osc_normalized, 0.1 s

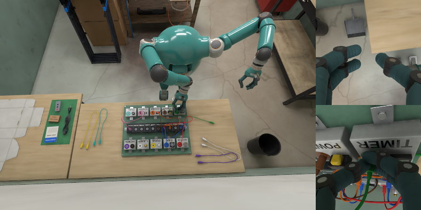R 412 -22 880, 57 -24 -78, 19 97 -17, 0, tips 0 -6 142, 12 0 144, -12 16 148. L 326 421 1063, 33 -1 -94, -17 -98 -5, 20, tips 0 19 146, 12 -18 147, -12 -18 147. Base. Camera 810 -171 1951, -38 0 -93, 2 100 -1

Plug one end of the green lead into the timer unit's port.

[0.000, 0.000, 0.000, 0.000, 0.000, 0.000, 0.97, 0.000, -0.005, 0.006, 0.000, 0.010, 0.006, 0.000, 0.013, 0.007, 0.000, 0.000, 0.000, 0.000, 0.000, 0.000, 0.69, 0.000, 0.000, 0.000, 0.000, 0.000, 0.000, 0.000, 0.000, 0.000, 0.000, 0.000, 0.000]
